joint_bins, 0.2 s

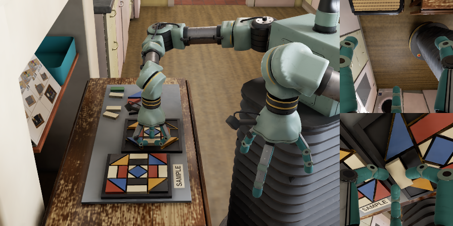R joints 80 49 -91 109 -131 100 28, 466 -251 792, 0 0 -100, -100 -1 0, 31, tips 0 -24 132, 23 13 133, -18 9 131. L joints 113 49 -90 101 -119 131 -84, 466 276 1052, 0 0 -100, 0 -100 0, 142, tips 0 82 147, 71 -41 147, -71 -41 147. Torso joints 289. Base. Camera 1002 745 1600, -44 -73 -52, -86 51 1

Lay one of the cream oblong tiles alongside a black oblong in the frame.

126 128 128 127 127 126 129 29 128 128 128 128 128 128 128 128 128 128 128 128 128 128 128 128 255 128 128 128 128 128 128 128 128 128 128 128 128 128
